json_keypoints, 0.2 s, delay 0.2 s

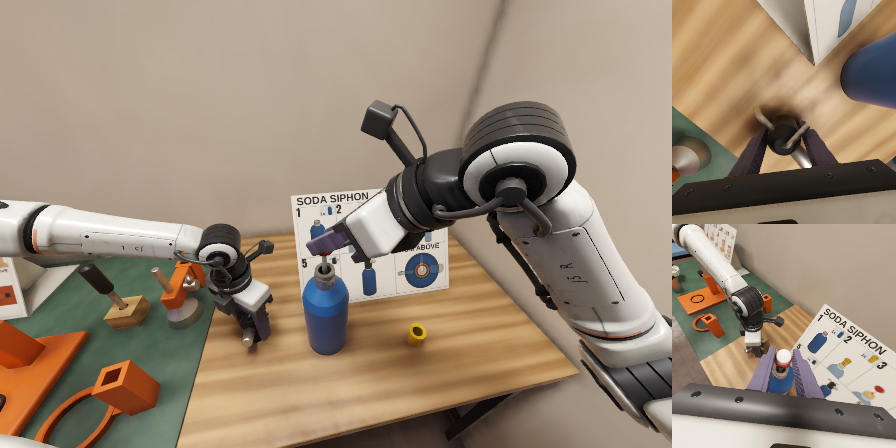R 412 121 303, 27 67 -69, 93 -38 -1, 31. L 369 290 26, 0 0 -100, -18 -98 0, 57. Base. Camera 154 24 541, 77 23 -60, 28 -96 0
{"right": {"points": [379.8, 40.1, 386.3, 388.6, 130.1, 303.4, 435.4, 111.0, 303.1]}, "left": {"points": [369.5, 290.5, 146.2, 362.2, 252.3, 26.4, 376.4, 327.7, 26.1]}, "base": [0.0, 0.0, 0.000]}

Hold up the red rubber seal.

{"right": {"points": [379.9, 40.5, 475.2, 393.3, 128.6, 392.3, 430.9, 113.3, 392.1]}, "left": {"points": [369.5, 291.0, 146.9, 360.3, 241.9, 27.3, 378.4, 338.4, 26.6]}}
